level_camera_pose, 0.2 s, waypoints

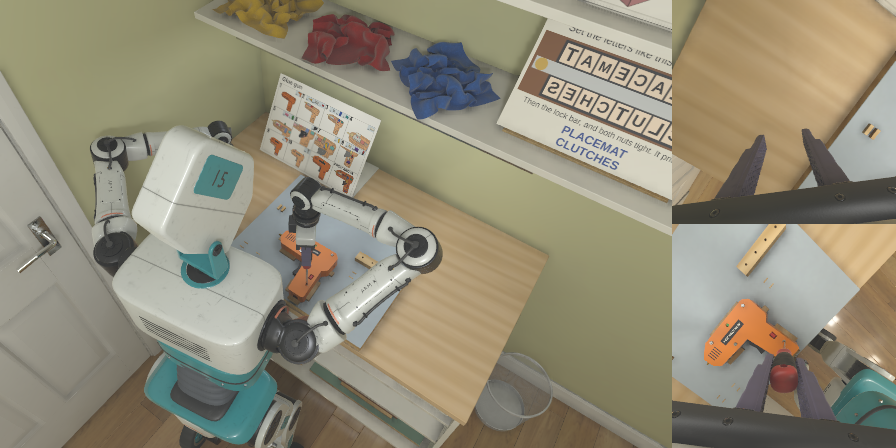R -33 1127 749, -1 100 -1, -1 -1 -100, 32. L -298 1250 1076, 0 100 0, 99 0 13, 55. Base. Camera 1342, 3 79 61, 100 -4 0
R492782437499600499499499400032 L425813519500600500599500513055 B500500500

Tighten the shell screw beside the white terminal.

R492782437500600500471500404022
